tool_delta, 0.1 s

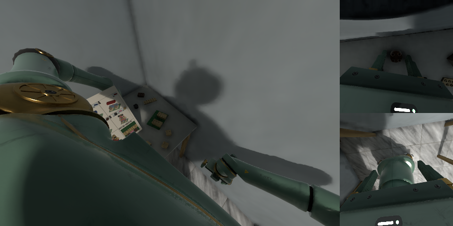R 227 680 88, 0 100 0, 77 0 -64, 110. L -378 623 527, -7 98 16, 91 0 42, 51. Base. Head 40 54. Camera 1404, 0 81 58, 100 0 0

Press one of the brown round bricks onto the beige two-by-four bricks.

R500500500 L500500501 B500500500 E500500
